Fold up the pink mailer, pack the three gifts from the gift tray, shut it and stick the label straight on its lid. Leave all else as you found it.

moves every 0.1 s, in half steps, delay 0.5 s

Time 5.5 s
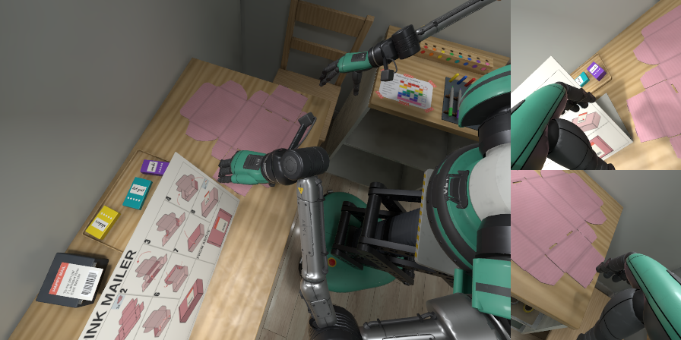C568 R574656389500600500406500535096t515488623i521606624m504606625r487607622l472604602e669562391 L499635299501600500594499466096t515512623i521394624m504394625r488393622l472396602e539623215

hold
R500492500e508506504 L500492500e503502505
R500476500e521512512 L502476499e510500515
R502458499501500502500e529510517 L503458500501500502500e517492520
R503448500e526502516 L503448500e518482522
R503448500e521496512 L502446499e517478525
R500454500e515494511 L500456500e516478523
R497464500e509496513 L497466500e518480519
R497478500499500498500e503500515 L497482500499500498500e521486517
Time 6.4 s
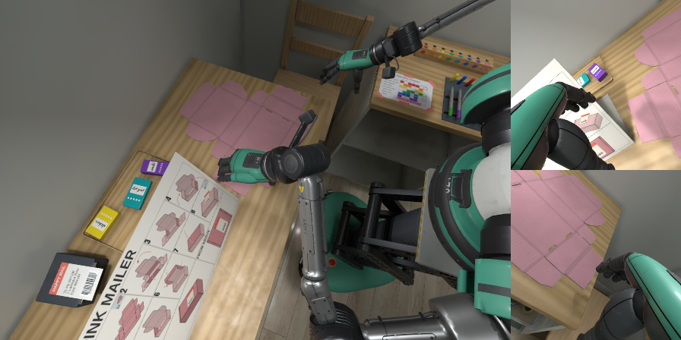C568 R574652389500600501406500535096t515488623i521606624m504606625r487607622l472604602e671564392 L499632299501600500594499466096t515512623i521394624m504394625r487393622l472396602e540623216

R500494500e501506509 Le516500513
hold
hold
hold
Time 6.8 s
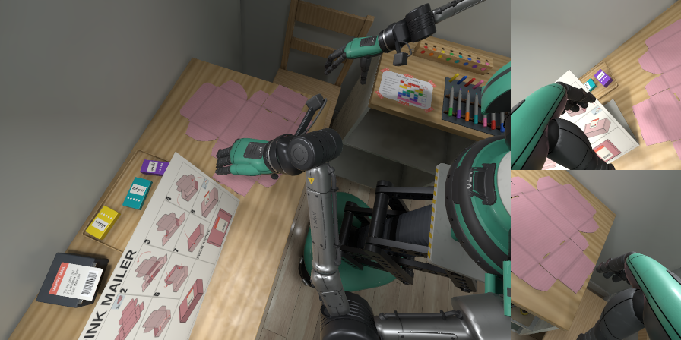C568 R574641389500600501406499535096t515488623i521606624m504606625r487607622l472604602e676563395 L500621299500600501594500466096t515512623i521394624m504394625r488393622l472396602e544619221

hold
B500498500
B500490500
B500477499
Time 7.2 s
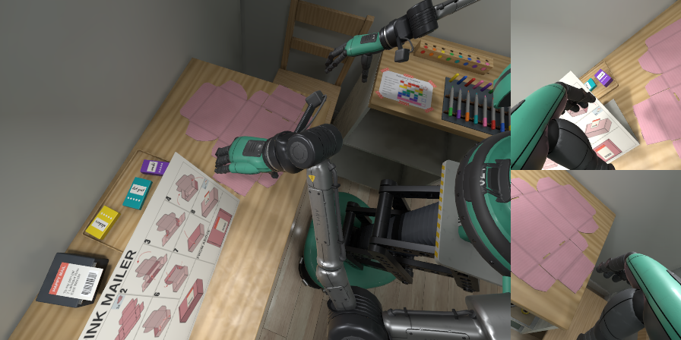C568 R575640389501600500406500535096t515488623i521606624m504606625r487607622l472604602e676564397 L500620299501600500594499466096t515512623i521394624m504394625r488393622l472396602e547618223

B500465499
B500457498
B500455498
B500458498
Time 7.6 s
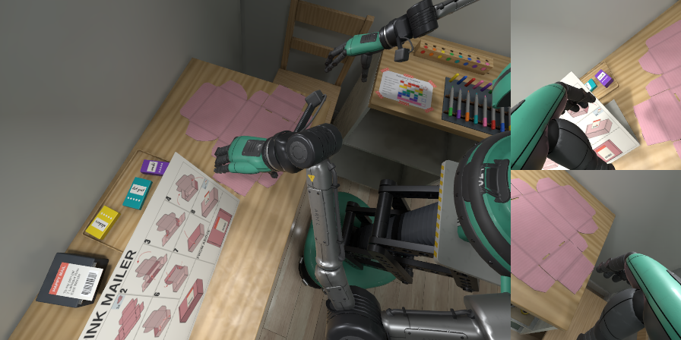C568 R574640389500600501406500535096t515488623i521606624m504606625r487607622l472604602e676564397 L499620299501600500594499466096t515512623i521394624m504394625r487393622l472396602e547618224

B500467499
B500480500
hold
hold
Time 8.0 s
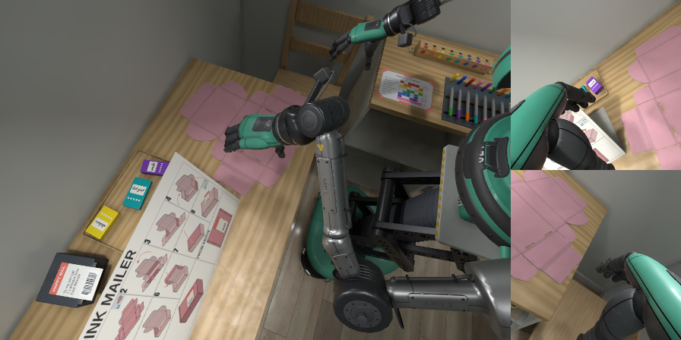C568 R580640404500600500407500536096t515488623i521606624m504606625r487607622l472604602e681564409 L505620314501600500594499465096t515512623i521394624m504394625r488393622l472396602e551618236

hold
hold
hold
hold
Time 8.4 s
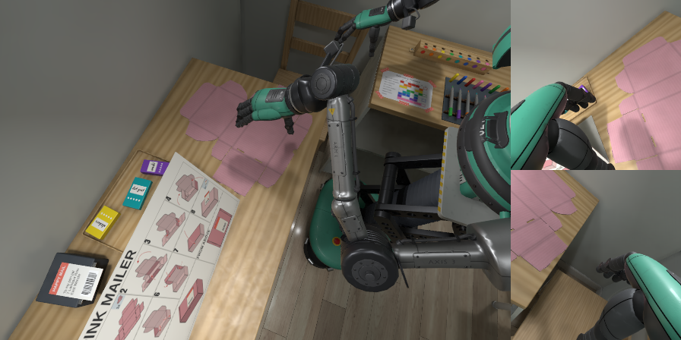C568 R585641417500600500407500536096t515488623i521606624m504606625r487607622l472604602e687563423 L510619327501600499594499465096t515512623i521394624m504394625r488393622l472396602e556618250

L501500502
hold
hold
hold
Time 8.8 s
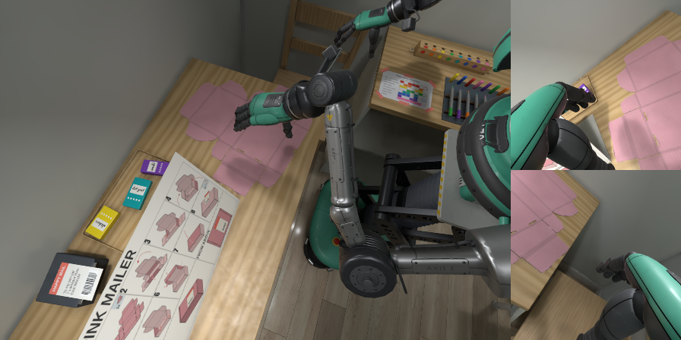C568 R584640414500600501407500536096t515488623i521606624m504606625r487607622l472604602e686563422 L509620325501600500594499465096t515512623i521394624m504394625r487393622l472396602e556618250

hold
Lt500502500i500497499m500499500
Lt500508496i500490495m500494497r500497499l500499499
Lt500516491i500483489m500487492r500492495l499494496
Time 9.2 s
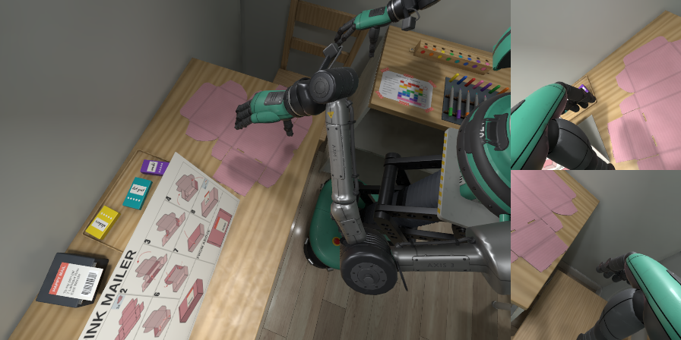C568 R585640415500600500407500536096t515488623i521606624m504606625r487607622l472604602e687563423 L509620325501600500594499465096t515512623i521394624m504394625r488393622l472396602e556618250

Lt501519487i500480485m500480486r500482488l498487490
Lt502516488m500486489r500480486l498484486
Lt499510492i500491492m500491493r500486489l498485485
Lt498504496m500494495r500493494
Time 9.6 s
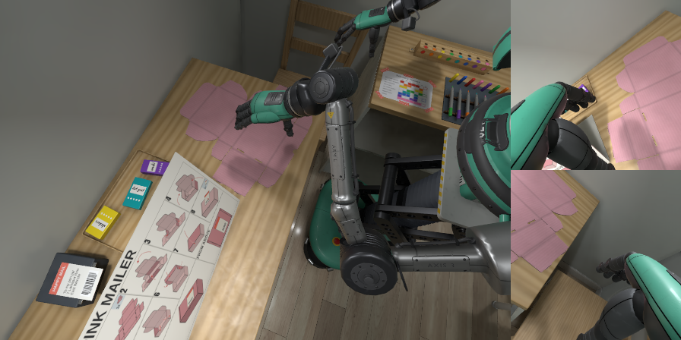C568 R585640415500600500407500536096t515488623i521606624m504606625r487607622l472604602e687563422 L509620326501600500594499465096t515513623i521393624m504393625r487393622l472396602e556618250

Lt497502498r500497497l499494493
Lt500500499l499497496
Rm500497500 Lt501500499i500500499
Ri498500500m500480498r500487501l500497502
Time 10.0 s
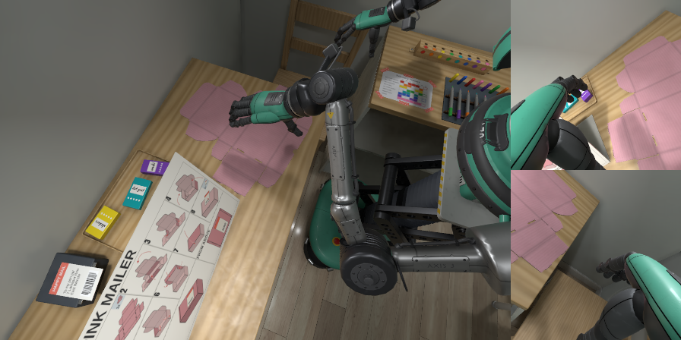C568 R585640415500600500407500536096t515488623i521606624m504606625r487607622l472604602e687563422 L509620325501600500594499465096t516534609i521373609m504375612r487374609l471383593e556618250

Ri496500500m500453483r500460494l502476507
Ri495500500m502444459r502439468l506444494
Rm503461454r503449451l507439465
Ri498500500m502484467r502476453l504462454
Rr501495474l501490464
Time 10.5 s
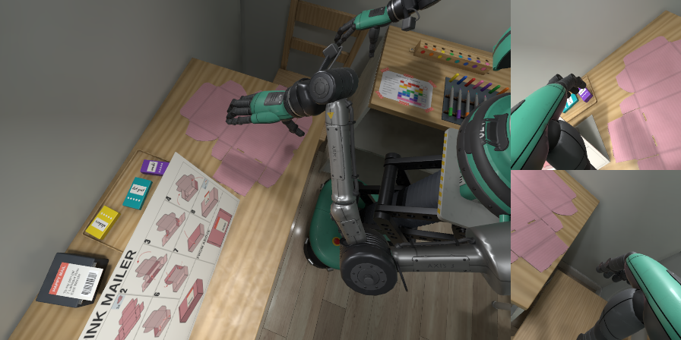C568 R585640415500600500407500536096t515488623i521606624m504606625r487607622l472604602e687563422 L509620325501600500594499465096t515536606i521370607m504369608r487369605l470377586e556618250

Rl500500488
Rm500500499l501500498
R498500501r500500499l501500498
R493498507498504501500l500501497
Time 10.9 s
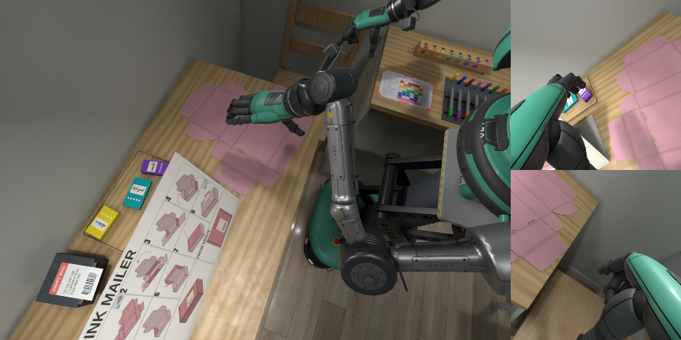C568 R585640415500600500407500536073t515488623i516605624m506547588r489545593l477548596e687563422 L509620325501600500594499465096t515536606i521371607m504369608r487369605l470377586e556618250

R483494517495508503500
R472490530492512506500l500501499
R463486541490516507500e490544514
R456486548487522509500e487558516
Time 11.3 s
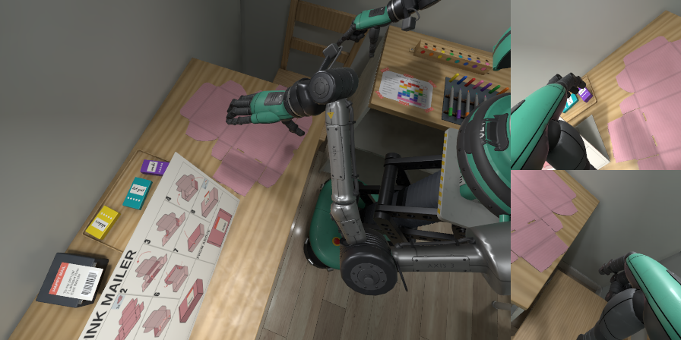C568 R585640415500600500407500536072t515488623i516605624m506543575r490540567l478538563e687563422 L509620325501600500594499465096t515536606i521371607m504369608r487369605l470377586e556618250

R451486555483526510500
R447488557477528509500
R446494558471530508500
R445502557464530508500
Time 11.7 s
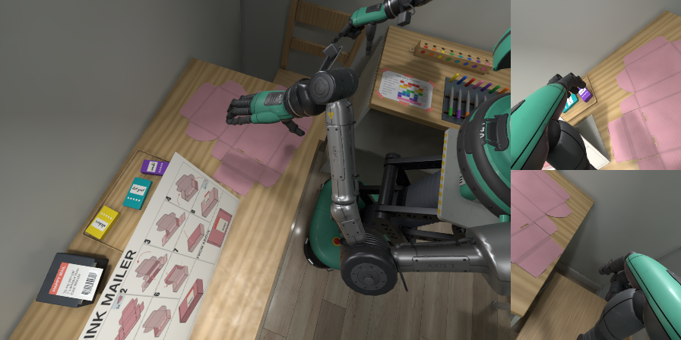C568 R581639419498600497409499541072t515488623i516605624m506543575r490540566l478539560e685567424 L509620325501600500594499465096t515536606i521371607m504369608r487369605l470377586e556618250

R444510549459530507500
R446520538453530504500
R449530524450526502500e433582489
R449540507444522501500e430580481
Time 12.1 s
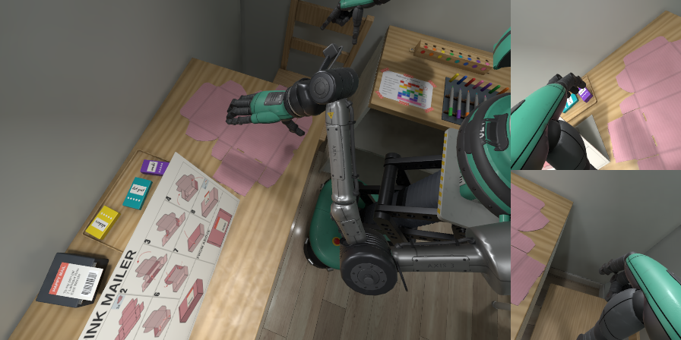C568 R571636429490598485417500556072t515488623i516605624m506543575r490540566l478539560e681581427 L509620325501600500594499465096t515536606i521371607m504369608r487369605l470377586e556618250

R447546488440518498500e424576473
R446550469439514497500e421572465
R449550453439508494500e421562461
R452550439439502494500e423552457
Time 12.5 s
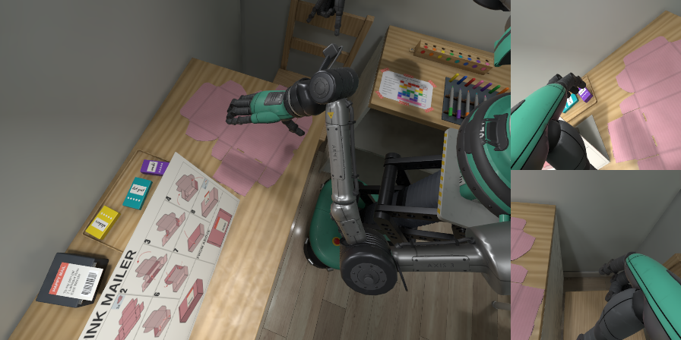C568 R559638439480589460432517571072t515488623i516606624m506543575r490540566l478539560e670599428 L509620325501600500594499465096t515536606i521371607m504369608r487369605l470377586e556618250

R453544428442498495500e429542455
R459538421447496494500e435534453
R465532419454496494500e442528456
R470524423459494495500e451520459
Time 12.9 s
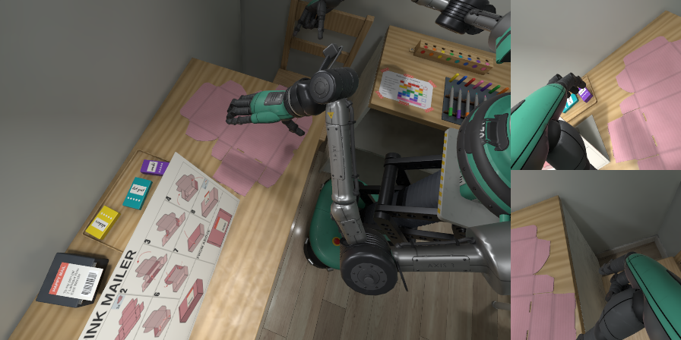C568 R547647436473565429442548565072t515488623i516606624m506543575r490540566l478539560e654616423 L509620325501600500594499465096t515536606i521371607m504369608r487369605l470377586e556618250

R477518433465494496500e457514464
R482510444472494495500e468510472
R488506459480496497500
R494504477489496498500
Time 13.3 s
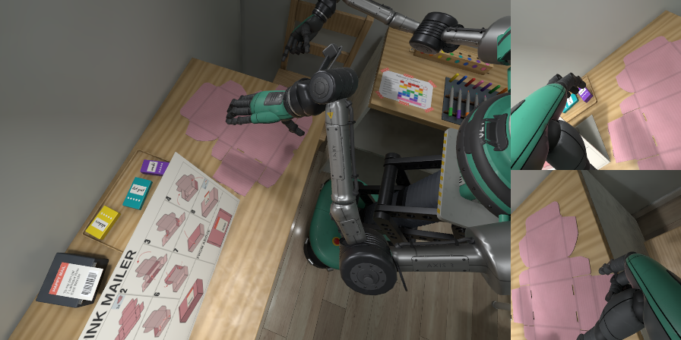C568 R538656420475530408445574538072t515488623i516606624m506543575r490540566l478539560e638625413 L509620325501600500594499465096t515536606i521371607m504369608r487369605l470377586e556618250

hold
hold
hold
L506524513497512502500
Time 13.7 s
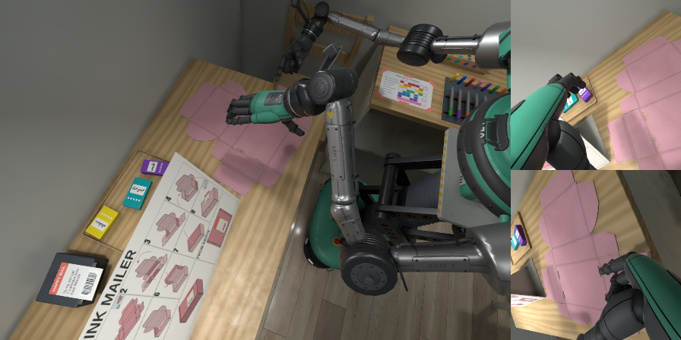C568 R532659405480505402446583515072t515488623i516606624m506543575r490540566l478539560e629629405 L509620325501600500594499465096t515536606i521371607m504369608r487369605l470377586e556618250

L512552528495524506500
L517580542493536510500
L520596549491546511500
L523604553491550511500
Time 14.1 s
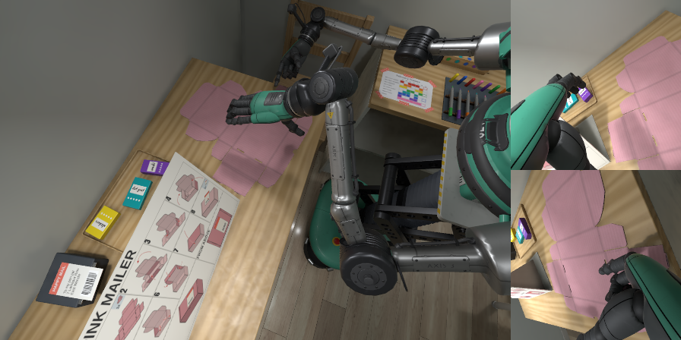C568 R531659402482500402447584510072t515488623i516606624m506543575r490540566l478539560e627629404 L509620325501600500594499465096t515536606i521371607m504369608r487369605l470377586e556618250

L524606554491550511500
L525606556491550511500
L525606556491550511500
L524606554491550511500
